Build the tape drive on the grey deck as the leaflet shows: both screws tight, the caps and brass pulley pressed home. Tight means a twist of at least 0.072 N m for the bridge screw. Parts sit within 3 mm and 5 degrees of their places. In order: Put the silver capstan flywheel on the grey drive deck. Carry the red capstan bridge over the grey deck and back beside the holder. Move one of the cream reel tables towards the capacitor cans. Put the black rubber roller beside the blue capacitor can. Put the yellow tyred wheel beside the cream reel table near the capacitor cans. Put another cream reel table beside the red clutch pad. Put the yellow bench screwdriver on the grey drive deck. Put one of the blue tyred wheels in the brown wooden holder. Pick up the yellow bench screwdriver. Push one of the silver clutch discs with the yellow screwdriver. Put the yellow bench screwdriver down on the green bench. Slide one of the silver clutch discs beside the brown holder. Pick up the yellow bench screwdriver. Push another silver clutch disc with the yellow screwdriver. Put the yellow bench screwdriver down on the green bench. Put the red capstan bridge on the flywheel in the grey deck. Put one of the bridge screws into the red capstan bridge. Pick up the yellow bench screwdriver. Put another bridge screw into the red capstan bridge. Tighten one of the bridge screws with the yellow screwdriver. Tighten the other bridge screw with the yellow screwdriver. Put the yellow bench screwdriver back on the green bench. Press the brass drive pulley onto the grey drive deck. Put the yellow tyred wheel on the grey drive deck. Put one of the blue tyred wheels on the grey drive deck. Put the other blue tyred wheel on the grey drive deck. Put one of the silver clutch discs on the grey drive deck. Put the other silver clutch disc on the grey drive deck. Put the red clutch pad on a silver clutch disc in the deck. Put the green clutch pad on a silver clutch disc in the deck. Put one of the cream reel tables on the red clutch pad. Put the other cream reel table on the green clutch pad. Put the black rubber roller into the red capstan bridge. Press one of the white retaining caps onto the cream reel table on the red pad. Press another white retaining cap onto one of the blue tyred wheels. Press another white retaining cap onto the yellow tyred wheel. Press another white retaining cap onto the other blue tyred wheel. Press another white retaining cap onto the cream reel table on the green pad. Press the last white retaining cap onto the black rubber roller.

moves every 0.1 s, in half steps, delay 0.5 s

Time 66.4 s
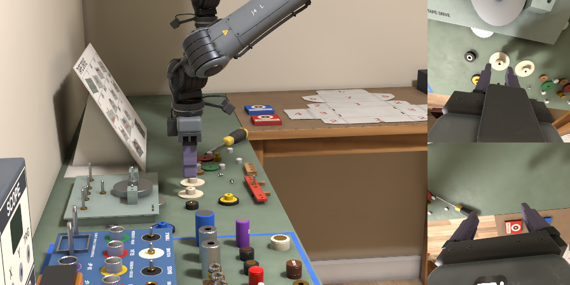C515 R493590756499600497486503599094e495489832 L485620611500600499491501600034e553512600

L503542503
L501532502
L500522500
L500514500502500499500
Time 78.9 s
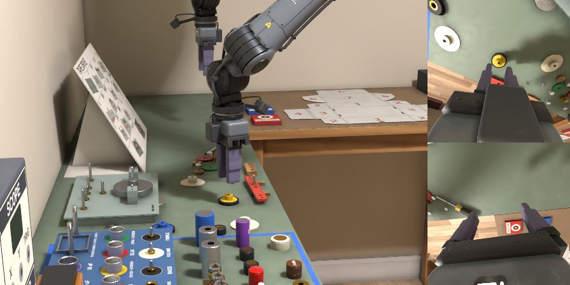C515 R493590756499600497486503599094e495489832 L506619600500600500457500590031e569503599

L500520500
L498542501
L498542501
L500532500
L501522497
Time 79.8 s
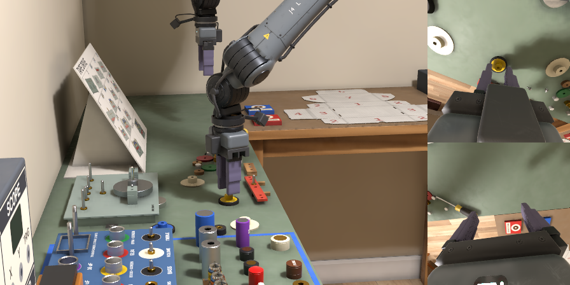C515 R493590756499600497486503599094e495489832 L506627600500600500457500590031e565507601

L502500499500500500470
hold
L500500500
hold
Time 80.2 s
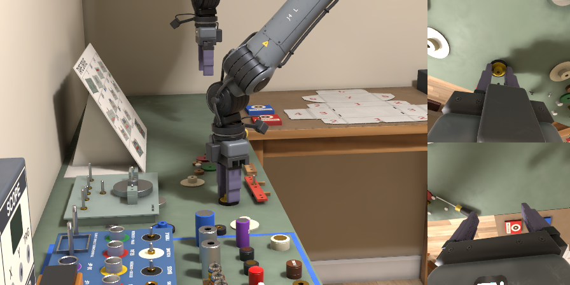C515 R493590756499600497486503599094e495489832 L506630600500600500457500590031e564508601

hold
hold
hold
hold
hold
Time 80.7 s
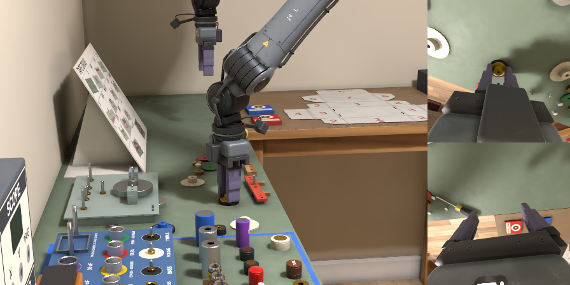C515 R493590756499600497486503599094e495489832 L506630600500600500457500590017e564508601

hold
L512486487
L525474471
L545480449
L560494432
L563498429
L560498432
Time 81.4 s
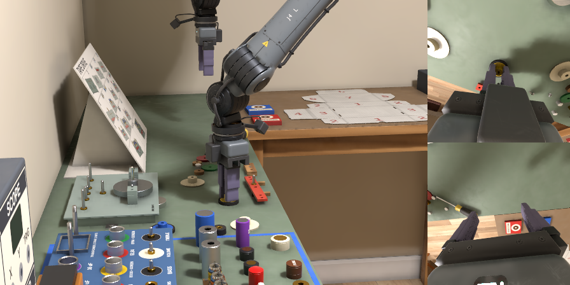C515 R493590756499600497486503599094e495489832 L506630600500600500457500590017e564508601

L550502445
L538504458
L521510477
L509514490
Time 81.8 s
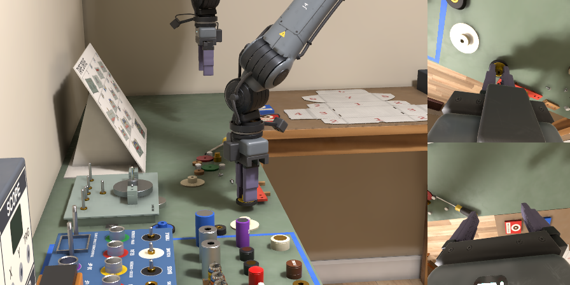C515 R493590756499600497486503599094e495489832 L517626587500600500457500590017e569502597

L502514499
L500510500
L498508501
hold
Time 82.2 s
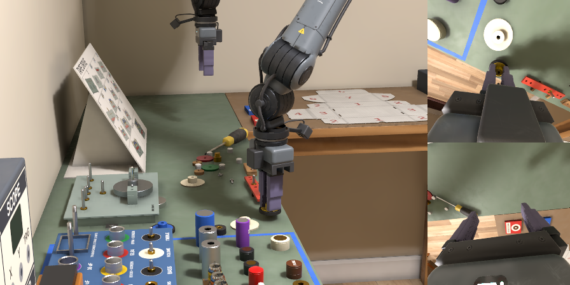C515 R493590756499600497486503599094e495489832 L527627576500600500457500590017e571497594

L500502500
hold
hold
L500500500500500500510
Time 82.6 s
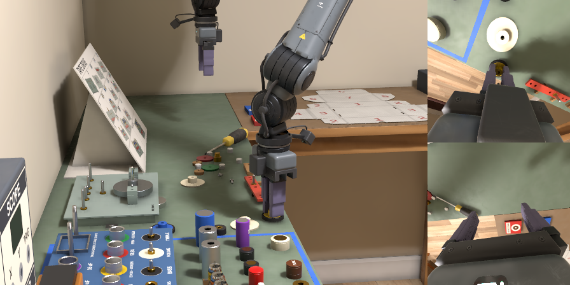C515 R493590756499600497486503599094e495489832 L527629576500600500457500590017e569499594

hold
hold
hold
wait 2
L501496502
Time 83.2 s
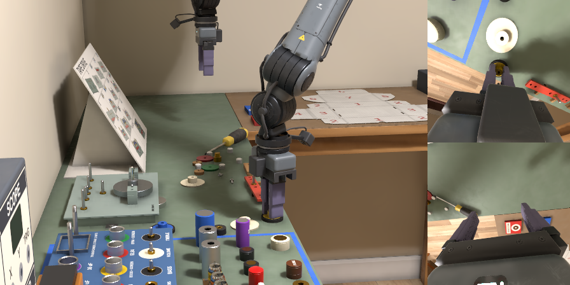C515 R493590756499600497486503599094e495489832 L527630576500600500457500590017e569499594

L496472506
L487448516500500500507
L467456542
L446478572
L435492589e491522516
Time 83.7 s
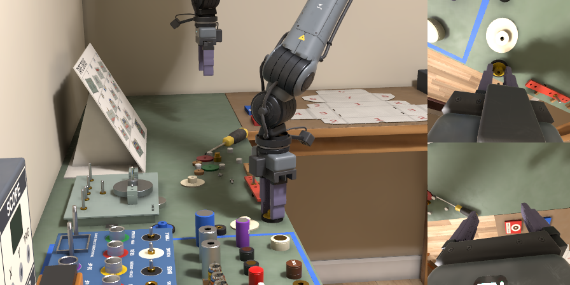C515 R493590756499600497486503599094e495489832 L527630576500600500457500590027e569499594

L434494587
L436494584
L434494587
L434496587
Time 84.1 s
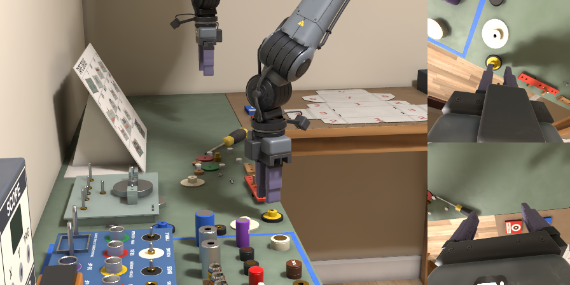C515 R493590756499600497486503599094e495489832 L524622580500600500457500590027e573495594

L436496586
L437496583
L442496579
L449496568
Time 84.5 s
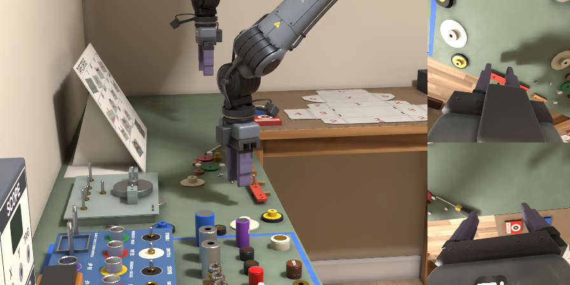C515 R493590756499600497486503599094e495489832 L510620599500600500457500590034e570502598

L460498553
L477504530
L490512512
L498510505
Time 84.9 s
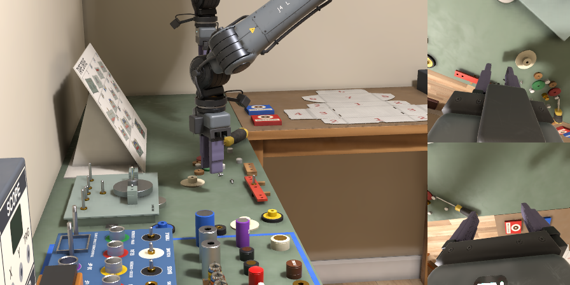C515 R493590756499600497486503599094e495489832 L494619621500600500457500590034e562512608

hold
hold
hold
hold
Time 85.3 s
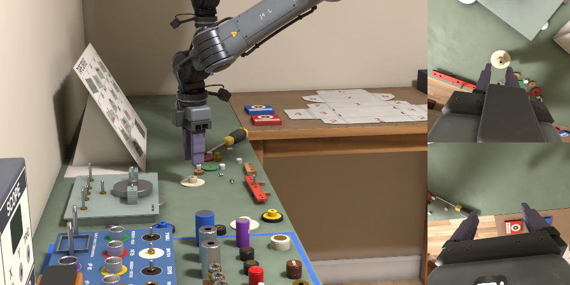C515 R493590756499600497486503599094e495489832 L486619631500600500457500590034e558516612

L498522501
L496544501
L496542501500502500500
L500532500
L502522499
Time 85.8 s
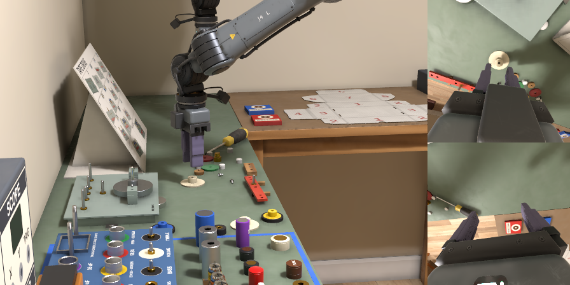C515 R493590756499600497486503599094e495489832 L486620631500600500457500590034e558516612

L500514500
L500506500
L500502500
hold
